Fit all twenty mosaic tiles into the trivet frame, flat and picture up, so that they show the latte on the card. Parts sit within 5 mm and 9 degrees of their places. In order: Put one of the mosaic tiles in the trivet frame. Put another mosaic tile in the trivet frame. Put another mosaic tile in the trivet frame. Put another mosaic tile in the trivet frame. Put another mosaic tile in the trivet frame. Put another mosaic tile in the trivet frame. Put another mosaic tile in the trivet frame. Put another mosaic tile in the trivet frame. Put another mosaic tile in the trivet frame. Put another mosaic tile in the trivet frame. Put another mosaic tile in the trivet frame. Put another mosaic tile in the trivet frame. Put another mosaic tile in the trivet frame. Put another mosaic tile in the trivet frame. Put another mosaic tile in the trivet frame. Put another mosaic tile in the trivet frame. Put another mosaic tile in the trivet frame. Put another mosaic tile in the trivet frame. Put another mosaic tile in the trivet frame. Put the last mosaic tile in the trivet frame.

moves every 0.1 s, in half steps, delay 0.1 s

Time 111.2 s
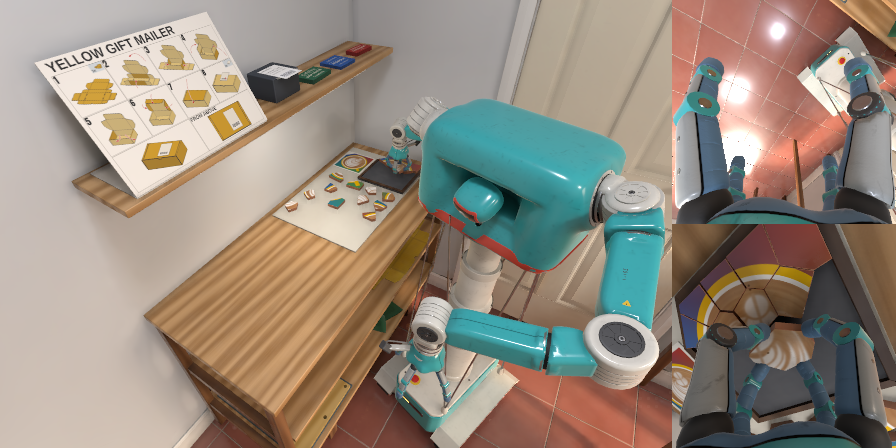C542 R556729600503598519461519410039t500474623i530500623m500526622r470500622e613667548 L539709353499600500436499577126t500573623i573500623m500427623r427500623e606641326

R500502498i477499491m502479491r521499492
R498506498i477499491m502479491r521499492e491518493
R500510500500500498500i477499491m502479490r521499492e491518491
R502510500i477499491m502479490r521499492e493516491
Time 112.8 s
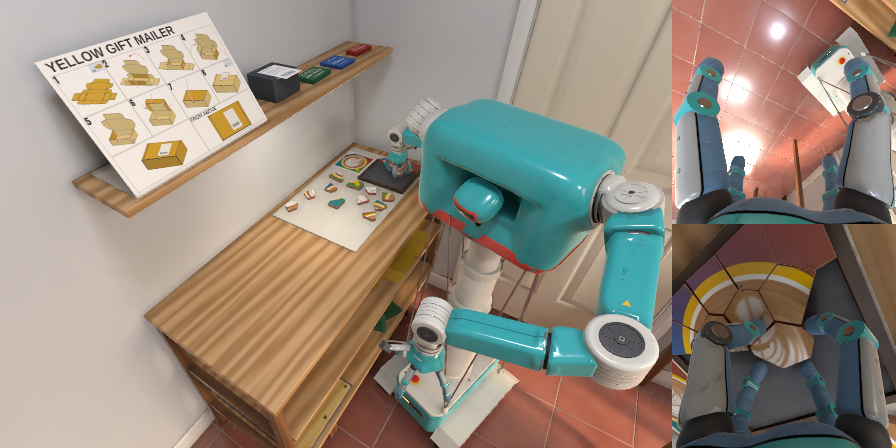C542 R556733600506598520463521410051t500467623i536500623m500532623r465500623e610675544 L539709353499600500436499577126t500573623i573500623m500427623r427500623e606641326

hold
hold
Rm500501500
hold
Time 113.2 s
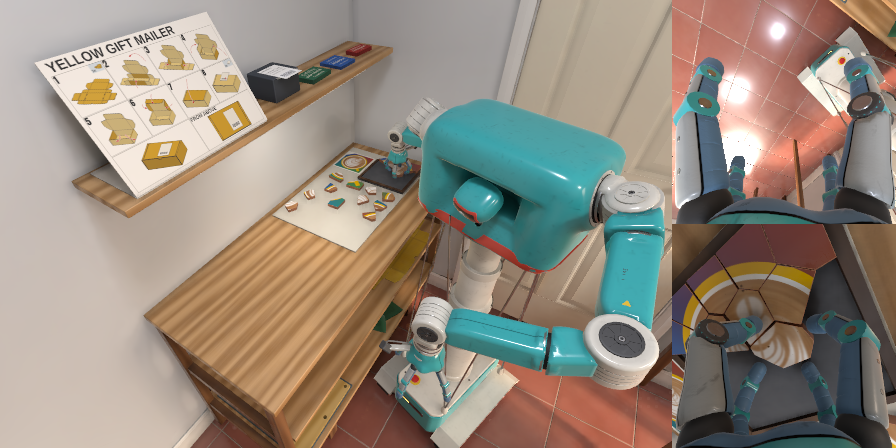C542 R556733600506598520463521410057t500465623i536500623m500535623r465500623e610675544 L539709353499600500436499577126t500573623i573500623m500427623r427500623e606641326

hold
R500492500e499504496
R500482500e497508492
R497474496500506502500e494514489
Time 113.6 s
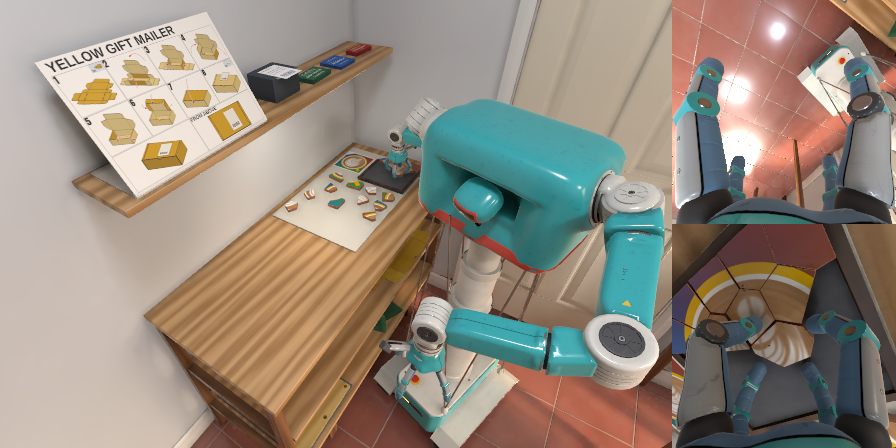C542 R556732600506598520463521409057t500465623i536500623m500535623r465500623e609675544 L539709353499600500436499577126t500573623i573500623m500427623r427500623e606641326

R493468493501514504500e493512491
R484472484501530506500e489516491
R475478475501546508500e480526488
R465488462500562512500e474534485
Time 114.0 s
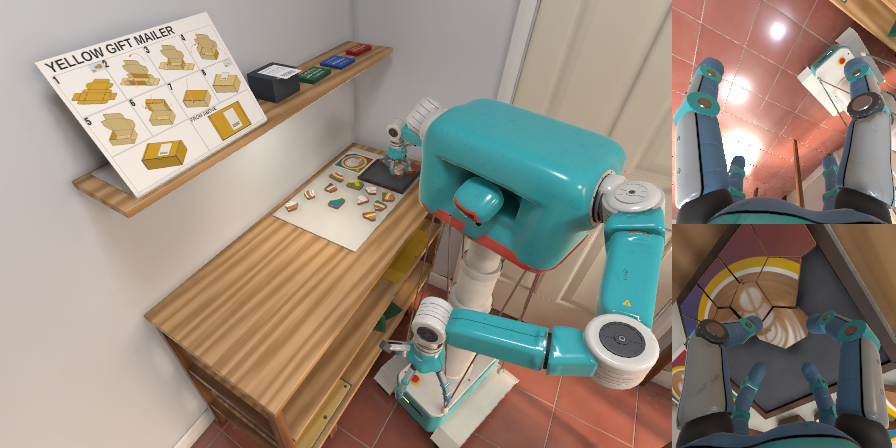C542 R554727597506598520448520417057t500465623i536500623m500535623r465500623e608678542 L539709353499600500436499577126t500573623i573500623m500427623r427500623e606641326

R460494457500574514500e467538482
R458498455498580516500
R456498455498580514500
R458498455498580512500e466528488
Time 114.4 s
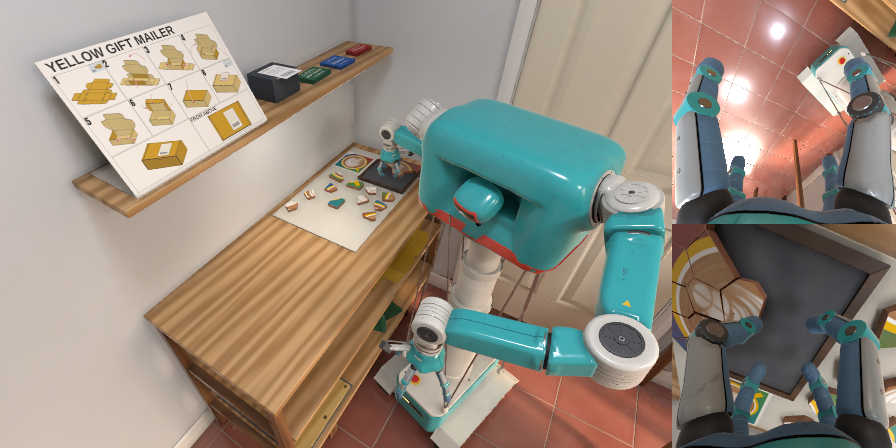C542 R545726588504599516411511457057t500465623i536500623m500535623r465500623e601686538 L539709353499600500436499577126t500573623i573500623m500427623r427500623e606641326

R458498455498582512500e485506506
R458498455496582513500e492496515
R458498457496582513500e492494519
R458498455495582511500e490496519
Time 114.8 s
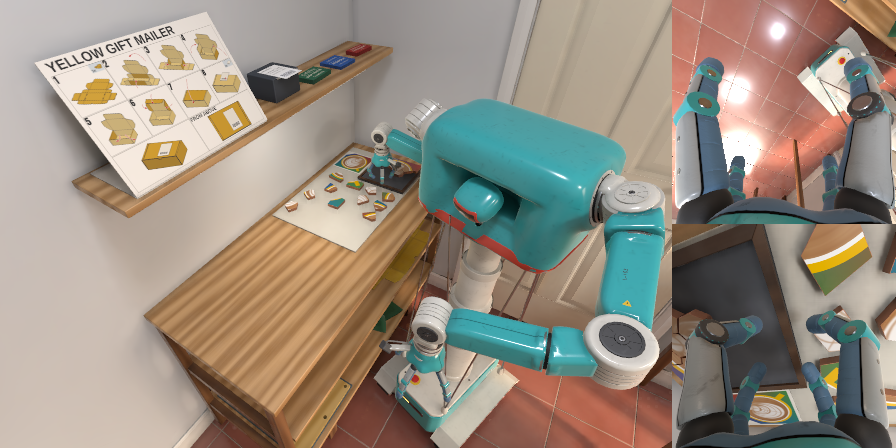C542 R536726578503599511401501515057t500465623i536500623m500535623r465500623e596689537 L539709353499600500436499577126t500573623i573500623m500427623r427500623e606641326

R460498455495582509500e487496520
R458498455495582507500e485496522
R458498457495582507500e483496522
R458504455495584507500e480498519
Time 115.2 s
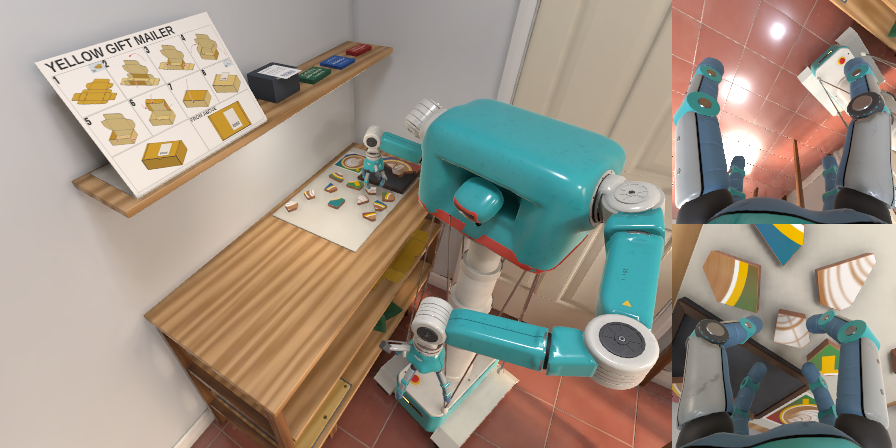C542 R526726568502600506427497568057t500465623i536500623m500535623r465500623e593688542 L539709353499600500436499577126t500573623i573500623m500427623r427500623e606641326

R460512455495582507500e480500517
R462520461495574505500e482500515
R469526468496562503500e483500512
R479522477498544502500e486506500
